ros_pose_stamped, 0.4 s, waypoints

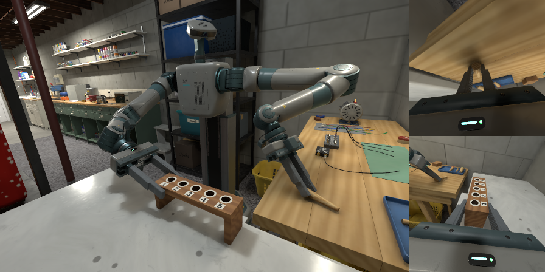R 688 341 63, 0 94 -35, 100 0 0, 60. L 419 632 -9, 26 60 -75, -92 40 0, 23. Camera 975 659 325, -78 -55 -30, -56 82 -5
right_pose: {position: {x: 0.6882, y: 0.3406, z: 0.0626}, orientation: {x: -0.581, y: -0.580, z: -0.404, w: 0.403}}
right_gripper: {position: 0.0599}
left_pose: {position: {x: 0.4194, y: 0.6320, z: -0.0092}, orientation: {x: -0.513, y: 0.783, z: 0.192, w: 0.294}}
left_gripper: {position: 0.0228}

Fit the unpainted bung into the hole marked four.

right_pose: {position: {x: 0.6886, y: 0.3409, z: 0.0601}, orientation: {x: -0.581, y: -0.578, z: -0.404, w: 0.407}}
right_gripper: {position: 0.0498}
left_pose: {position: {x: 0.4335, y: 0.6222, z: 0.0381}, orientation: {x: -0.567, y: 0.755, z: 0.160, w: 0.288}}
left_gripper: {position: 0.0128}
